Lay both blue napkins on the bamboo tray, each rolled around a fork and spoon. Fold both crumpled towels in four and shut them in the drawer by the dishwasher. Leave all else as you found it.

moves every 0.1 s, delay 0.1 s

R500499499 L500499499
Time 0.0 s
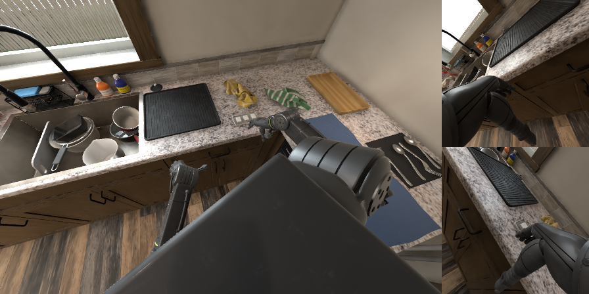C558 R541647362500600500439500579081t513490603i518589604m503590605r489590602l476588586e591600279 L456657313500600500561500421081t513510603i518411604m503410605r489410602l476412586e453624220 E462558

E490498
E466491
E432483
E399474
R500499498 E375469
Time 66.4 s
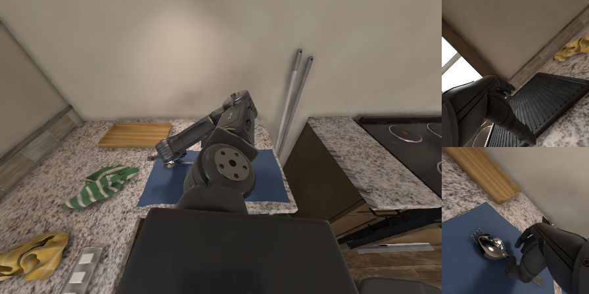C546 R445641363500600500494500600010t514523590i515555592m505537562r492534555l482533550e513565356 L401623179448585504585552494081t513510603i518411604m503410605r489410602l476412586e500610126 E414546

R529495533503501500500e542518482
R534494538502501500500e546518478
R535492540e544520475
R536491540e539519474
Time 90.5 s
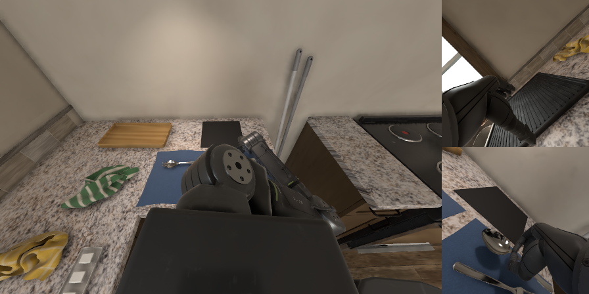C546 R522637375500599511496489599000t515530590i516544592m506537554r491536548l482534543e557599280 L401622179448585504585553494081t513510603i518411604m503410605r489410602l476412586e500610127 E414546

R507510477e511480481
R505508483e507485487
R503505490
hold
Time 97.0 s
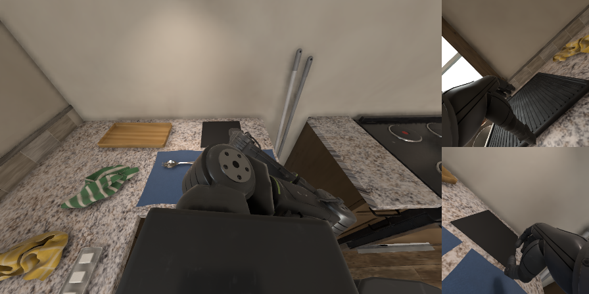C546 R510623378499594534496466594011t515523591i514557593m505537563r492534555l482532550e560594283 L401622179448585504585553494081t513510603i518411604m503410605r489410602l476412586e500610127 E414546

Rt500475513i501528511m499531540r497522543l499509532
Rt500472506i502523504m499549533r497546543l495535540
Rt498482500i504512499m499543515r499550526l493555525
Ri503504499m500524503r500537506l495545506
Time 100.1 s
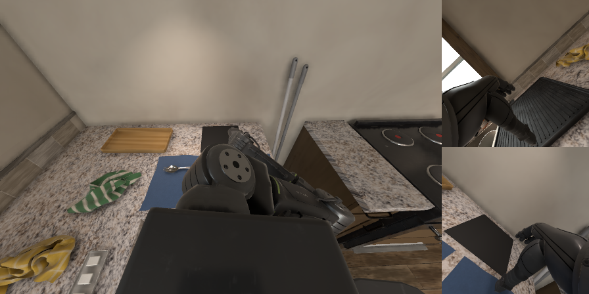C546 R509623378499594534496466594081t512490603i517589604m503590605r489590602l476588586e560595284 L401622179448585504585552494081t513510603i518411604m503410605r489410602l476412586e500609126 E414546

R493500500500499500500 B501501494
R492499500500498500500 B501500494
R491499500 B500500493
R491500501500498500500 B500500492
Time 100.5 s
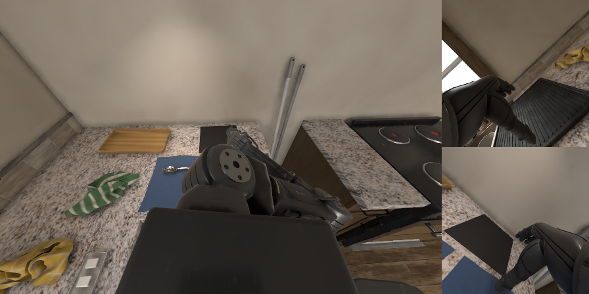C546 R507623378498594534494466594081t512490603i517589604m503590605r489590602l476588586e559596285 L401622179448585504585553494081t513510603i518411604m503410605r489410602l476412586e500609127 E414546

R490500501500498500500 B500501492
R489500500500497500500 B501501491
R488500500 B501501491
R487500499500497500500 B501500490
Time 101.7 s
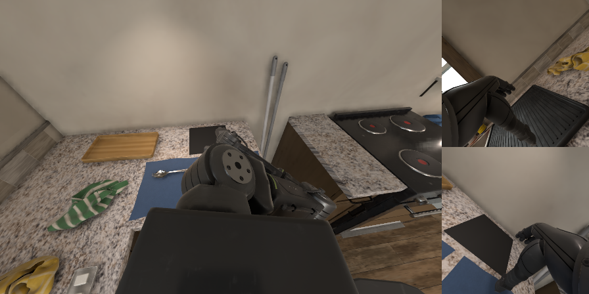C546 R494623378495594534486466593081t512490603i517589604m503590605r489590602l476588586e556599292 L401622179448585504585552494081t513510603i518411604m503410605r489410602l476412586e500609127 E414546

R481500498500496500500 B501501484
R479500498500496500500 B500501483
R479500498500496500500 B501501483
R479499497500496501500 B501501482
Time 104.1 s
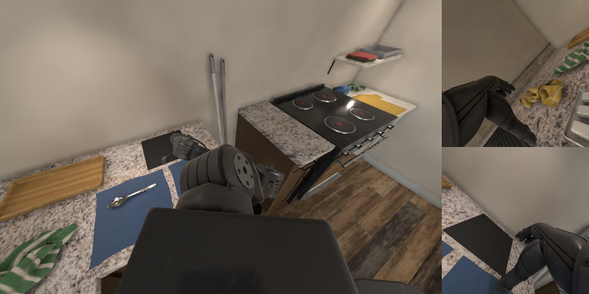C546 R445623366484594530454466582081t512490603i517589604m503590605r489590602l476588586e534610317 L401622179448585504585552494081t513510603i518411604m503410605r489410602l476412586e500609126 E414546

R472499486499494500500 B502502474
R472499485500493500500 B502502474
R472499485500493500500e482502511 B501502474
R472500484500493500500e482502511 B501501473
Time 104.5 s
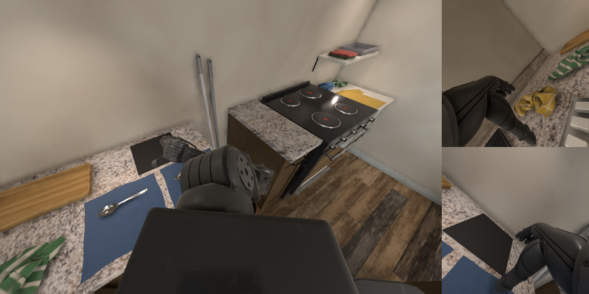C546 R436623361482594528449466579081t512490603i517589604m503590605r489590602l476588586e528612320 L401622179448585504585552494081t513510603i518411604m503410605r489410602l476412586e500609126 E414546

R473500484500493501500e481502511 B501501473
R473499483500493501500e480503509 B501501473
R473499483500493501500e480503508 B501502473
R474499481499493500500e479503507 B502502473
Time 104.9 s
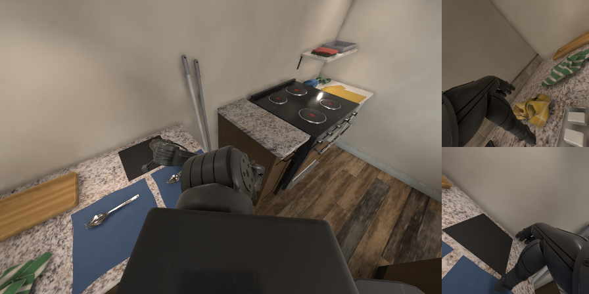C546 R426623356479594527442466574081t512490603i517589604m503590605r489590602l476588586e521613323 L401622179448585504585552494081t513510603i518411604m503410605r489410602l476412586e500609126 E414546

R474500481499493500500e479503506 B502502473
R474499480500493500500e478503506 B502501473
R474499481500493500500e479502505 B501501473
R475499480500493500500e479503504 B501501473
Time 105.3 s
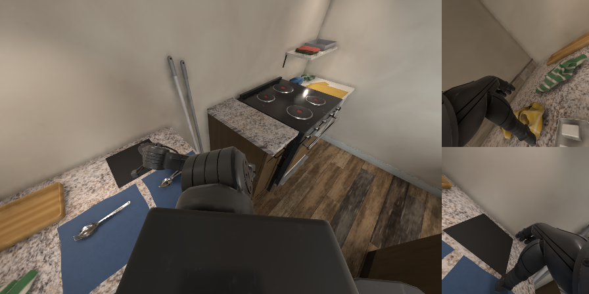C546 R417623350477594525437466570081t512490603i517589604m503590605r489590602l476588586e514614326 L401622179448585504585552494081t513510603i518411604m503410605r489410602l476412586e500609127 E414546

R476500480500493501500e479503503 B501502473
R477499478500493501500e479503502 B502502473
R477499478500493501500e479503501 B501502473
R477499477499493500500e478503500 B501501473
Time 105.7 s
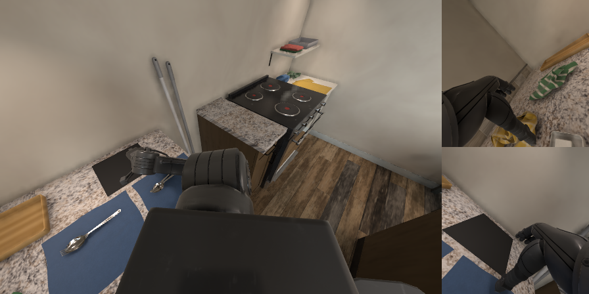C546 R409623343475594524432466564081t512490603i517589604m503590605r489590602l476588586e507615327 L401622179448585504585552494081t513510603i518411604m503410605r489410602l476412586e500609126 E414546

R477500478499493500500e478503499 B501501473
R478499477499493500500e478502498 B502501473
R478499477500494500500e479502497 B502502473
R479499476500494500500e480503496 B501502473
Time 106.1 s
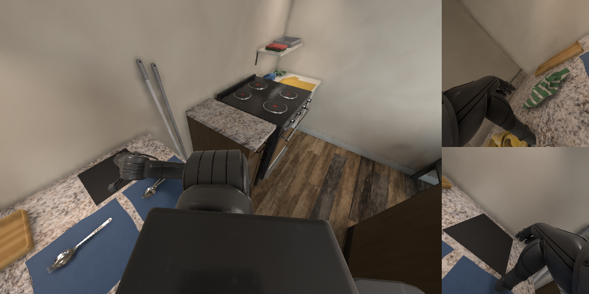C546 R401623336474594521427466559081t512490603i517589604m503590605r489590602l476588586e499616327 L401622179448585504585552494081t513510603i518411604m503410605r489410602l476412586e500609126 E414546

R480499476500493501500 B501502474
R481499476500493501500 B501501474
R482499476500493501500 B502501474
R482499476500494500500 B501501474
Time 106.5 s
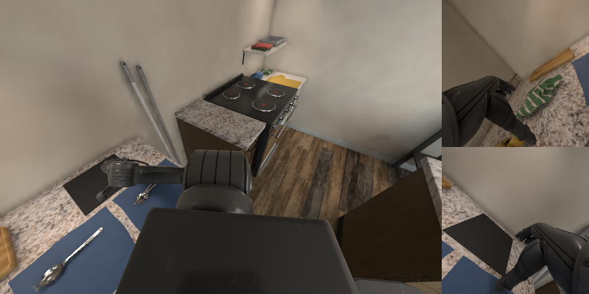C546 R394623328472594520423466553081t512490603i517589604m503590605r489590602l476588586e493617325 L401623179448585504585552494081t513510603i518411604m503410605r489410602l476412586e500610127 E414546

R482500476499494500500 B501502474
R482499475500493500500 B501501475
R484499474500493501500 B502501475
R484499475500494501500e483501494 B502501475
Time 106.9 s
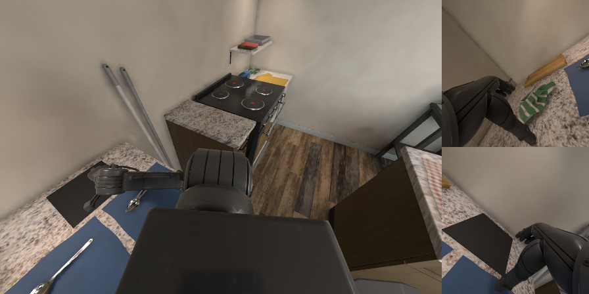C546 R387623320471594517419466548081t512490603i517589604m503590605r489590602l476588586e486618322 L401623179448585504585552494081t513510603i518411604m503410605r489410602l476412586e500609126 E414546

R485499476499494500500 B501502475
R485499476499494500500 B501502476
R487499476500494500500 B501501477
R487499475500494500500 B501501477
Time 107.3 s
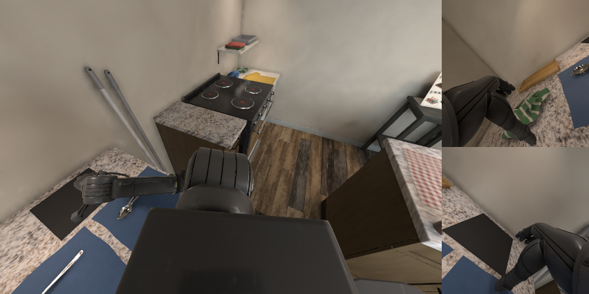C546 R382623311470594515416466542081t512490603i517589604m503590605r489590602l476588586e481618320 L401622179448585504585552494081t513510603i518411604m503410605r489410602l476412586e501609126 E414546

R487499476500494500500 B501501477
R488499476500494500500 B501502477
R489499476500494501500 B501501478
R489499476500494501500 B501501478
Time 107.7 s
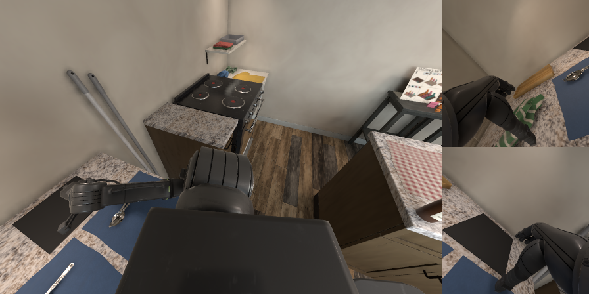C546 R377623303469594513413466536081t512490603i517589604m503590605r489590602l476588586e475619316 L401622179448585504585552494081t513510603i518411604m503410605r489410602l476412586e500609126 E414546

R490499477499495501500 B501501479
R490499478499495500500 B501501479
R491499478499495500500 B501501480
R492500478500495500500 B501501480
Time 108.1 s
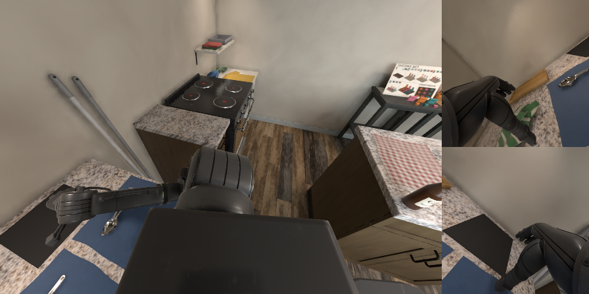C546 R373623295468594511411466531081t512490603i517589604m503590605r489590602l476588586e471619313 L401622179448585504585552494081t513510603i518411604m503410605r489410602l476412586e501609126 E414546

R492499478500495500500 B501501481
R493499479500495500500 B501501481
R493499480500495500500e490498494 B501501481
R493499480500495501500e490498495 B501501482
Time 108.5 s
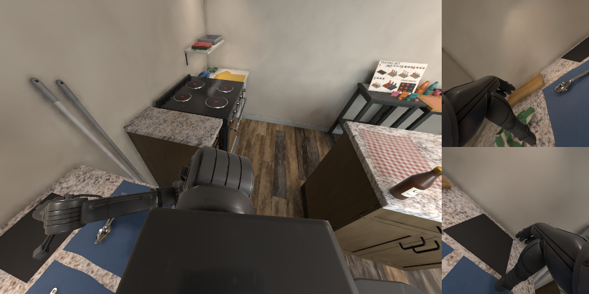C546 R370623288468594509409466526081t512490603i517589604m503590605r489590602l476588586e468619310 L401622179448585504585552494081t513510603i518411604m503410605r489410602l476412586e501609127 E414546

R494500481500496500500 B501501483
R494500481500496500500 B501501484
R495499482500496500500 B501501484
R496499482499496500500 B501501484
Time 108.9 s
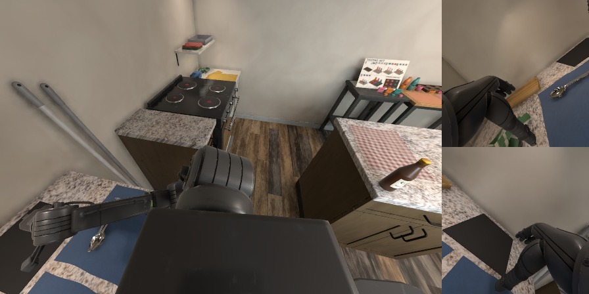C546 R367623281467594508408466521081t512490603i517589604m503590605r489590602l476588586e464619307 L401622179448585504585552494081t513510603i518411604m503410605r489410602l476412586e501609126 E414546

R496499483499496500500 B501501485
R496499483500496501500 B501501486
R497499484500496501500 B500501486
R497499486 B500501487
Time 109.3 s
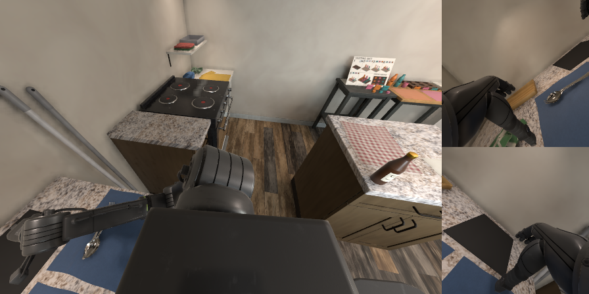C546 R365623275467594506407466517081t512490603i517589604m503590605r489590602l476588586e462618305 L401622179448585504585552494081t513510603i518411604m503410605r489410602l476412586e501609127 E414546

R498499486500497500500 B501501488
R498499487500497500500 B501501488
R497500487500497500500 B501500489
R498500489500497500500 B500500490
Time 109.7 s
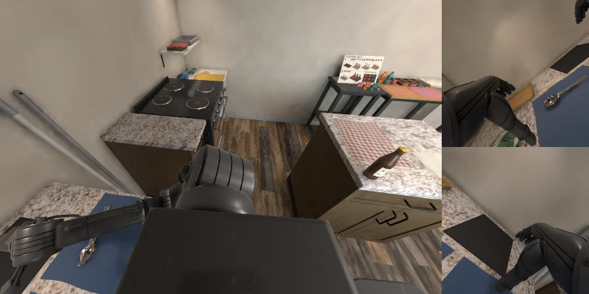C546 R364623270466594505407466513081t512490603i517589604m503590605r489590602l476588586e460618302 L401622179448585504585552494081t513510603i518411604m503410605r489410602l476412586e500609127 E414546

R499499489 B500500490
R499499490499498500500 B500501491
R499499490499498500500 B501501492
R499500491500498500500 B501501492
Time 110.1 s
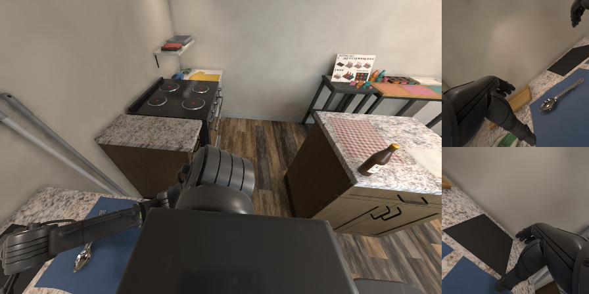C546 R363623266466594504407466511081t512490603i517589604m503590605r489590602l476588586e459618300 L401622179448585504585552494081t513510603i518411604m503410605r489410602l476412586e501609126 E414546

R499500492500498500500 B500500493
R499499493500498500500 B500500494
R500498495 B500500495
R501499495 B500500495
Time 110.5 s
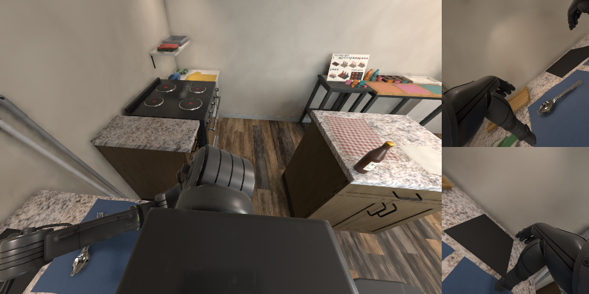C546 R363623263466594503406466509081t512490603i517589604m503590605r489590602l476588586e458618299 L401622179448585504585552494081t513510603i518411604m503410605r489410602l476412586e501609127 E414546

R500500495500499500500 B500500496
R500500496 B501500496
R500499497
B500500498
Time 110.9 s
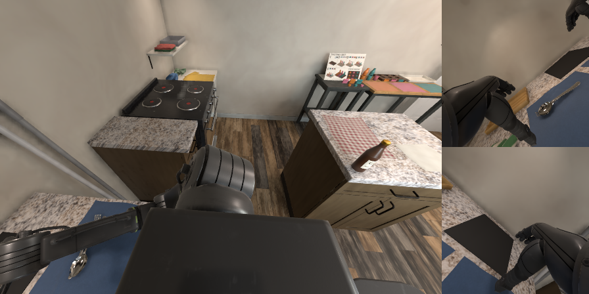C546 R362623262466594503406466508081t512490603i517589604m503590605r489590602l476588586e457618298 L401622179448585504585552494081t513510603i518411604m503410605r489410602l476412586e500609127 E414546

R501499499500499501500
hold
hold
R501500500500500500500
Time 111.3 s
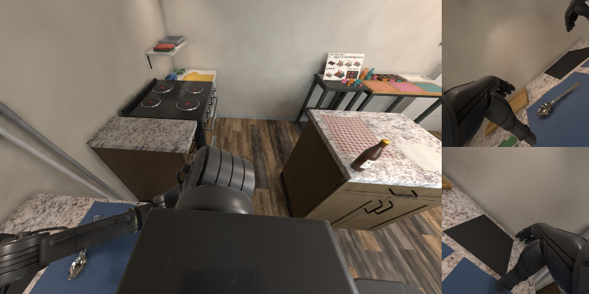C546 R362623261466594503406466507081t512490603i517589604m503590605r489590602l476588586e457618298 L401622179448585504585552494081t513510603i518411604m503410605r489410602l476412586e501609127 E414546

hold
hold
hold
hold
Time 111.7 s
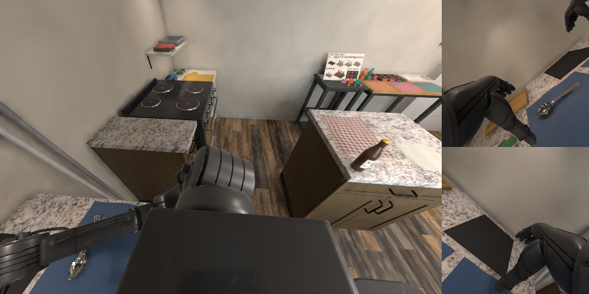C546 R362623261466594503406466507081t512490603i517589604m503590605r489590602l476588586e457618298 L401622179448585504585552494081t513510603i518411604m503410605r489410602l476412586e501609127 E414546

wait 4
E510501
E531502
E561505
E592508
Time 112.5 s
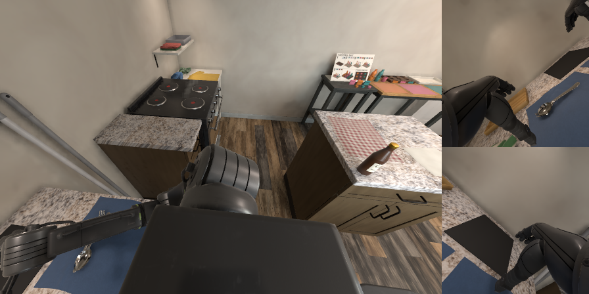C546 R364623269466594505407466513081t512490603i517589604m503590605r489590602l476588586e462618300 L398622185448585508584552489081t513510603i518411604m503410605r489410602l476412586e494609127 E418546

E621512
E644514
E661515
E668516
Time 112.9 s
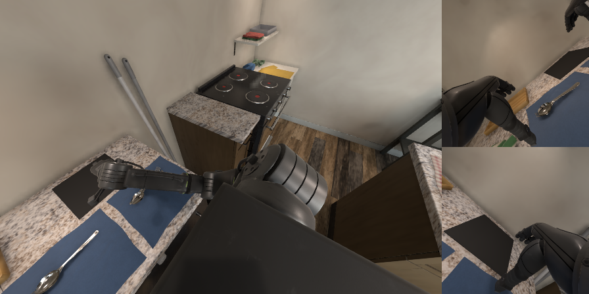C549 R399622328472594520424466555081t512490603i517589604m503590605r489590602l476588586e499617309 L389621237458585531569552450081t513510603i518411604m503410605r489410602l476412586e446608141 E446549

E667516
E656515
E638513
E613510
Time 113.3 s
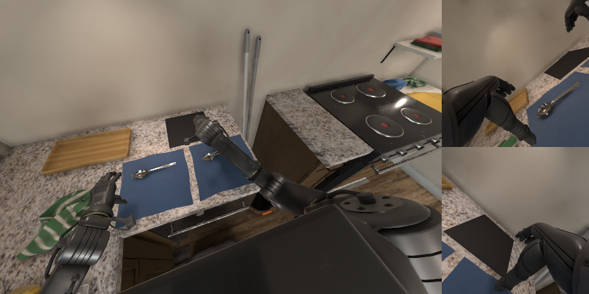C553 R482620368491594533476466591081t512490603i517589604m503590605r489590602l476588586e548616290 L418620305487585551522552418081t513510603i518411604m503410605r489410602l476412586e401607194 E485553

E581507
E548504
hold
hold
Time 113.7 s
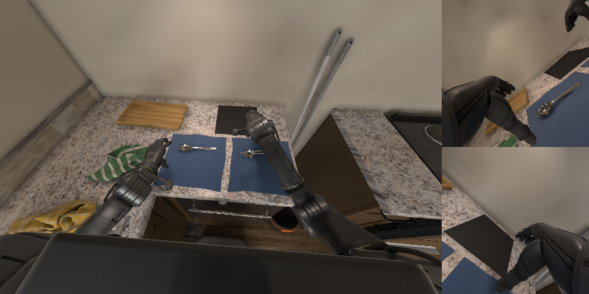C555 R529620366503594534508466594081t512490603i517589604m503590605r489590602l476588586e565615270 L447619327505585552493552415081t513510603i518411604m503410605r489410602l476412586e394606228 E505554

hold
hold
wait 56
R498500500499500500500t500501500i500499500m500499500r500498500l500499501 L500499503499500500500t500498500i500501500m500501500r500502500l500501501
R495500501t500504501i500497501m500497500r500497500l500498501e501496507 L500500507498500500500t500492502i500504501m500502500r500505500l500503502
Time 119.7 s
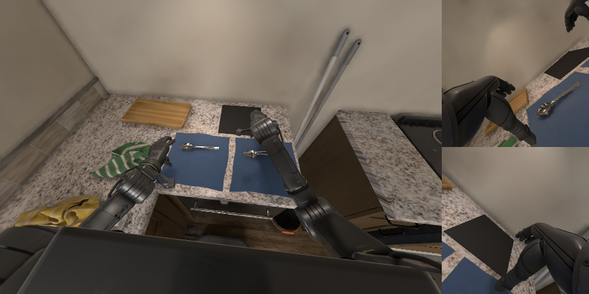C555 R531620365504594534509466593081t512490603i517589604m503590605r489590602l476588586e566615269 L448619328506585552491552415081t513510603i518411604m503410605r489410602l476412586e394606230 E506554

R490501502497500500500t500506502i500498500m500498500r500496500l500497502e498495510 L499500514496500501500t500497501m500504500r500504500
R487503503496500501500i500495501m500497500l500499500 L499502520495500501500t500487502i500507502r500505500l500504502
R485504504496500501500m500495500r500496500l500499501 L499503524494500501500t500498500i500503500r500502500l500501501
R484506504495500501500t500509501i500496501m500498500r500495500l500496502 L498505525493500501500t500497500i500505500m500505500r500505500l500503501
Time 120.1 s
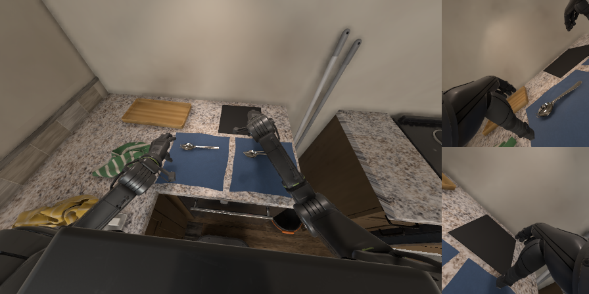C555 R528620366503595531509469595078t512495605i517584605m503587605r490586602l477585587e565613271 L448620333505588548491548413073t513501605i518417606m503414605r490416602l476416588e393607236 E506554

R483507504495500501500t500501500i501498500m500498500r500498500 L498505525493500501500t500501499m500505500r500504500
R483508504495500501500t500502499i501496500m500495500r500495500l500497502 L498506525493500501500t500498499i500504500m500505500r500505500l500505502
R483509504495500501500t500500499r500495500 L498507526492500501500t500497500i500504500m500505500r500504500
R484510504495500500500t500502499i500496499m500495500r500495500l500497501 L498509527492500501500t500496500i500504500m500505500r500505500l500503501
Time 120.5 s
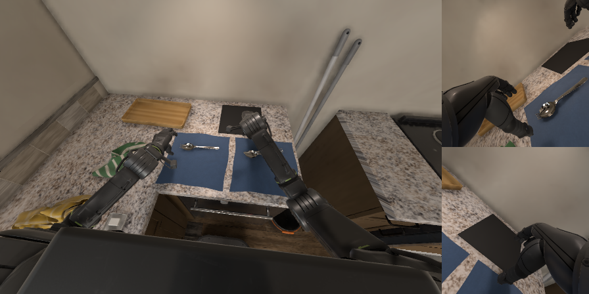C555 R522623368502597525510475596069t513499605i518580606m503582605r490581602l476582589e560612274 L447622342504591541491541409067t513500605i518422606m503419605r490421602l477423591e393607246 E506554

R483511504495499500500t500504500i500496500m500495500r500495500l500495502 L498510527492500501500t500495500i500504500m500505500r500505500
R483512504495499500500t500505500i500496500m500495500r500495500l500494502 L498511527492500501500i500504500m500505500r500505500l500503500
R483513503495500501500t500505500i500494500m500495500r500495500l500495501 L498511527492500501500t500496500i500504500m500505500r500505500
R483513503495500501500t500505500m500495500r500495500l500496500 L498511528491500501500t500496500i500504500m500505500r500505500l499502499
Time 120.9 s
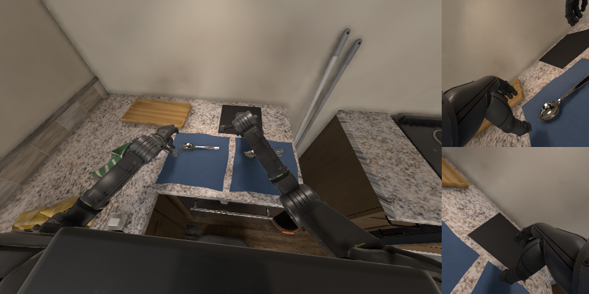C555 R516627369502598519509481598059t513503605i518575605m503576605r490574602l477573592e555611277 L446626351503595531490531406056t513495605i518427606m503426605r490427602l478428593e395607256 E506554

R483514503494500501500t500505500i500495500m500495500r500495500l500499499 L498512529491500501500t500496500i500504500m500505500r500505500l499500499
R482515504494500501500t500505500i500495500m500495500r500495500l499501499 L498514529491500501500t500496500i500504500m500505500r500505500
R482517504494500501500t500504500i500495500m500495500r500495500l499502498e488489512 L498517530491500501500t500496500i500505500m500505500r500505500l499502499
R481518504494500501500t500504500i500495500m500495500r500495500l499500498e492487514 L498520531491500501500t500496500i500505500m500505500r500505500l500504500
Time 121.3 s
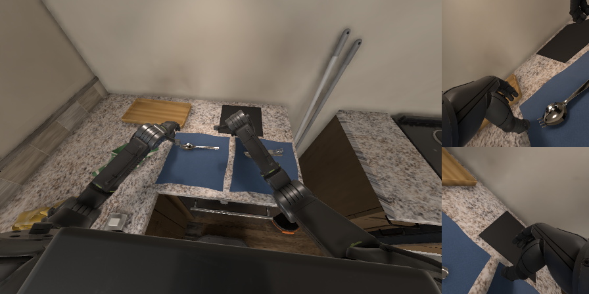C555 R510633370501599512510488599047t513509605i518568605m504570605r490568602l478568593e549609279 L445631361502598521490521403046t513491605i518432606m504432605r490433602l477430592e399606266 E506554

R482521503494500501500t500504500i500495500m500495500r500495500l500495498e494485516 L498522531490500501500t500496500i500505500m500505500r500505500l500505500
R482523503494500501500t500504500i500495500m500495500r500495500l500493499e493484516 L498524531490500501500t500496500i500505500m500505500r500505500l500505500
R484523503494500501500t500504500i500495500m500495500r500495500l500495500e492483515 L498524529490500501500t500496500i500505500m500505500r500504500l500505500
R486521503495500501500t500504500i500495500m500495500r500495500l500496500e491484514 L497523527491500501500t500496500i500505500m500505500r500503500l500505500
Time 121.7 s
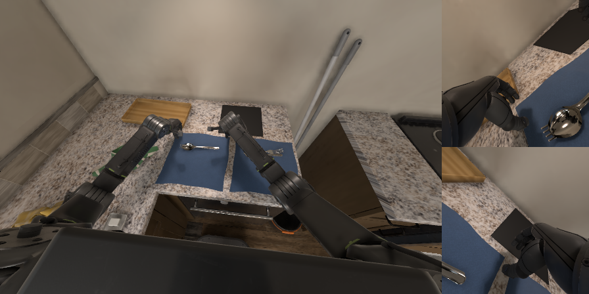C555 R504640372501600505510495599037t513514604i518562605m504564605r490562602l477563591e547605284 L444639371501600509490509401036t513486605i517438606m504438605r490439602l477436592e405605276 E506554

R489516502496500501500t500504500m500495500r500497500e492486512 L498518521493499501500t500495500r500502500
R492511501497500501500t500504500l500498500e493489509 L499513515495499501500t500495500
R495506500t500502500i500499500m500499500e495493506 L500507508t500492499i500505499m500502500
Rt501511498i500494499m500497499e497496504 Lt501485496i500508498m500504499
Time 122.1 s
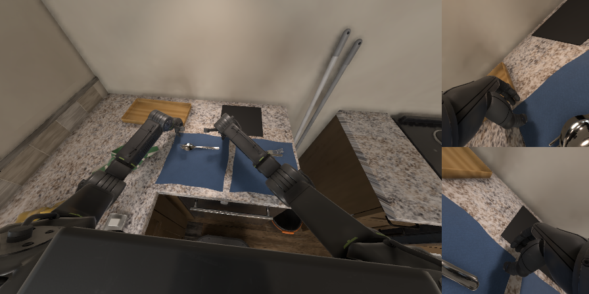C555 R500646372500600500510500600028t513518605i518558605m504558605r490559602l477560592e544600288 L443646378500600500490500400026t513481605i517442606m504442605r490441602l477440592e412604284 E506554

Rt500502500i499500500m499500500 Lt499500500i500499500m499500500
Rt500506499i500498500m500498500 Lt499504501m500499500
Rt499497501i500503501m500501501 Li500495501
Ri500502500
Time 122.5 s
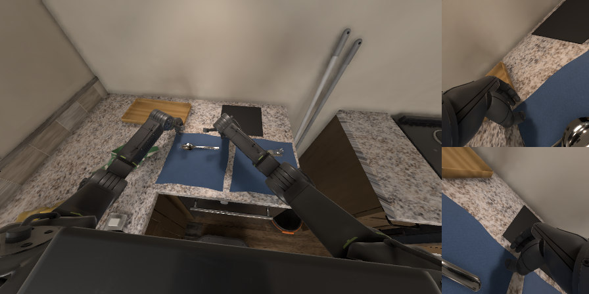C555 R499646373500600500510500600020t513523604i517556605m503557605r490559602l477560592e544600289 L443646379500600500490500400022t512477604i517443605m503443605r490441602l477440592e413603285 E506554

Ri500502500m500501500
R502499498
R502499497 L501499498
hold
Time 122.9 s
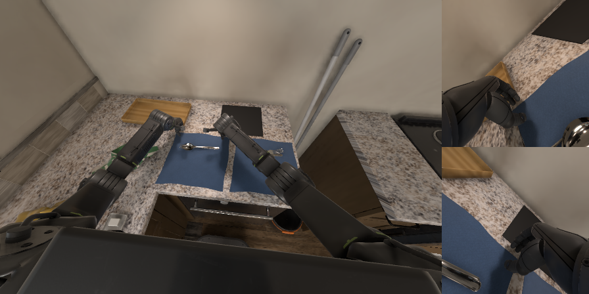C555 R499646373500600500510500600024t512521605i518558605m503558605r490559602l477560592e544600289 L443646379500600500491500400024t512479605i517442605m504442605r490441602l477440592e413603285 E506554

hold
L501498498
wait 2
L501499499
L501500499
R501501499 L501502499
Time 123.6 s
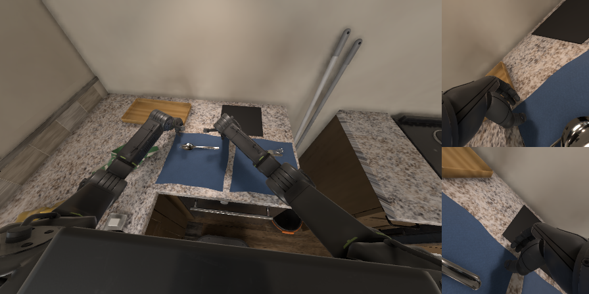C555 R499646372500600500510500600024t512521605i518558605m503558605r490559602l477560592e544600288 L443646378500600500491500400024t512479605i517442605m504442605r490441602l477440592e412603285 E506554

R501504499e501495503 L501504499
R501507499e501494504 L501507500
R501508499e502494504 L501508500
R501509499e500496504 L501509501
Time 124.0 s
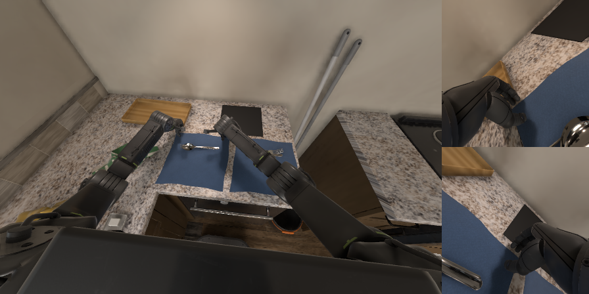C555 R500648372500600500510500600024t512521605i518558605m503558605r490559602l477560592e545599289 L443648379500600500491500400024t512479605i517442605m504442605r490441602l477440592e413604285 E506554

R501509498e500496503 L501509500
R501508498e499496503 L501508500
R501506499e499495504 L501507500
R501505499e500495504 L501505500
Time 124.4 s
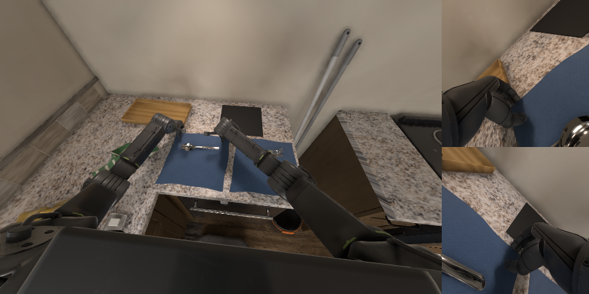C555 R499651372500600500510500600024t512521605i518558605m503558605r490559602l477560592e545599290 L443652379500600500491500400024t512479605i517442605m504442605r490441602l477440592e414604285 E506554

R501503499e500496504 L501503499
hold
hold
hold
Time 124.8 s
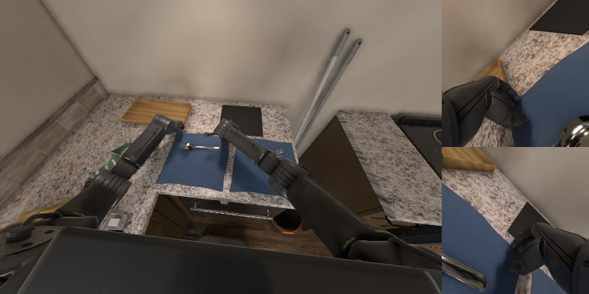C555 R499653372500600500510500600024t512521605i518558605m503558605r490559602l477560592e546597291 L443653379500600500491500400024t512479605i517442605m504442605r490441602l477440592e415605285 E506554

hold
R501500498 L501500499
R501502499 L501502499
R501503499 L501503499
R501503499 L501503499
R501502498 L501503499
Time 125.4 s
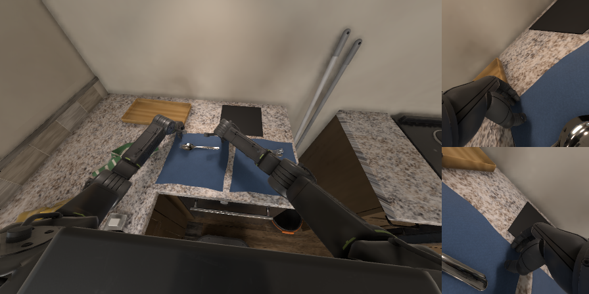C555 R499653372500600500510500600024t512521605i518558605m503558605r490559602l477560592e545597291 L443653379500600500491500400024t512479605i517442605m504442605r490441602l477440592e415605285 E506554

R501503498
hold
Rt500501500r500498500l500498500 Lt501499500i500502500m500501500r500502500l500502500
R501502499t501506499i500497500m500499500r500494500l500494500 L501503498
